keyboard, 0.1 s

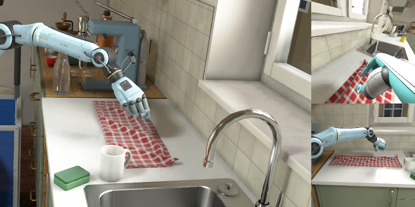R 23 598 1514, 41 89 19, 50 -5 -86, 13, tips 18 34 148, 18 78 149, 7 51 88, -12 47 78, -26 46 71. Camera 711, 4 34 94, 99 -11 0

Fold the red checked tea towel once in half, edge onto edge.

> a5 r2 w13 q4 j2
